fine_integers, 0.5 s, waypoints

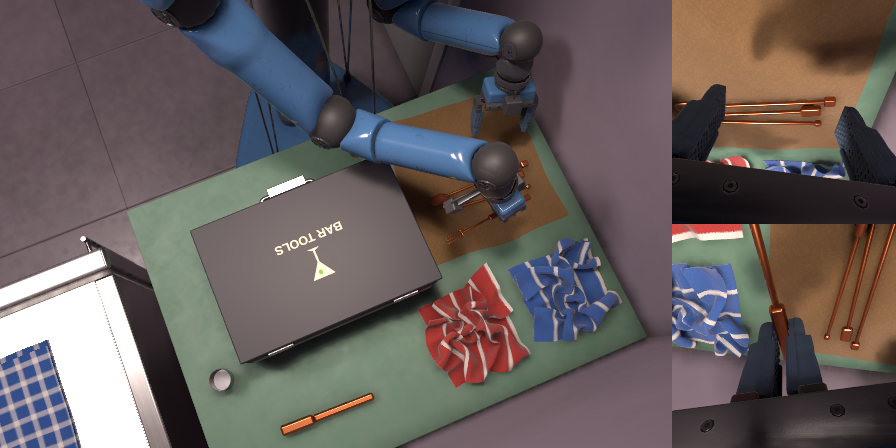R 512 206 148, 19 24 -95, -96 -15 -23, 11. L 337 298 94, 34 -10 -94, 28 96 0, 94. Base. Camera 674 -210 1339, -21 8 -97, 37 93 0
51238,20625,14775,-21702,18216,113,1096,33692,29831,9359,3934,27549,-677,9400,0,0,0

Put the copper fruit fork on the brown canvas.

46549,24972,8748,-20794,19901,2195,2,33686,29824,9364,3934,27546,-677,9400,22,19,1
